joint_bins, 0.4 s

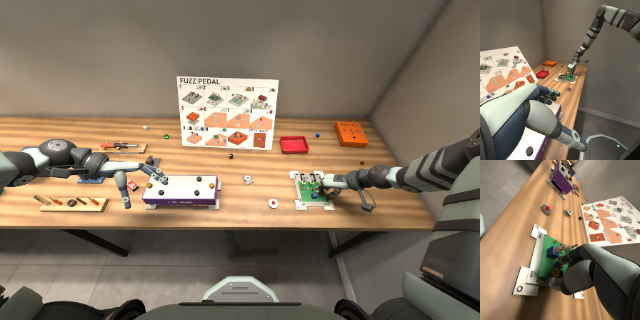R joints 123 32 -18 99 -38 -18 -84, 455 -316 30, 1 0 -100, 50 87 0, 10, tips 11 24 104, 15 56 105, 6 38 59, -8 35 52. L joints 154 43 -19 111 -39 -58 -35, 354 239 225, -56 -51 -66, -67 75 -1, 81, tips 13 10 103, 18 -89 104, 3 -89 105, -11 -90 102. Torso joints 738. Base. Head 0 52. Camera 130 0 644, 62 0 -78, 0 -100 0

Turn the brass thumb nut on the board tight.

128 128 128 128 128 128 128 0 126 135 127 130 121 127 128 128 128 128 128 128 128 128 128 128 128 128 128 255 128 128 128 128 128 128 128 128 128 128 128 128 128 128 128 128 128 128
